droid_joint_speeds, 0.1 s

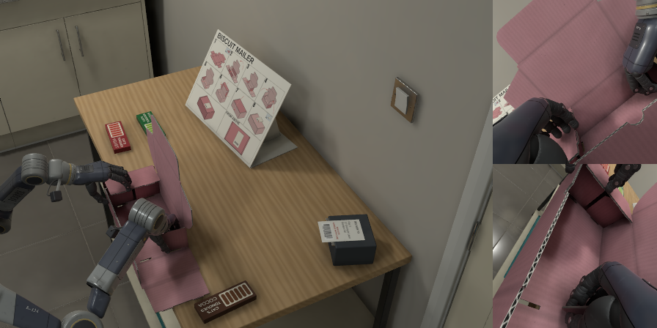R joints 25 63 -55 74 63 -81 -45, 587 -100 836, 18 -18 -97, 28 95 -13, 6, tips 13 40 124, 20 53 121, 4 70 123, -12 73 122, -28 74 109. L joints 22 26 -45 121 -2 -79 22, 516 96 903, 45 -6 -89, -88 12 -45, 60, tips 17 -10 124, 21 -84 125, 4 -86 125, -12 -85 121, -28 -87 109. Torso joints 460. Base. Camera 299 -1198 2092, 33 68 -65, 90 -44 0

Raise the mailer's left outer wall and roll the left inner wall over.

[0.00, 0.00, 0.00, 0.00, 0.00, 0.00, 0.00, 1.00, 0.000, 0.000, 0.000, 0.000, 0.000, 0.000, 0.000, 0.000, 0.000, 0.000, 0.000, 0.000, 0.000, 0.000, 0.000, -0.14, 0.13, 0.01, -0.09, -0.02, -0.18, 0.11, 0.53, -0.015, -0.005, 0.001, 0.000, 0.000, 0.000, 0.000, 0.000, 0.000, 0.000, 0.000, 0.000, 0.000, 0.000, 0.000, -0.001, 0.000, 0.000, 0.00]
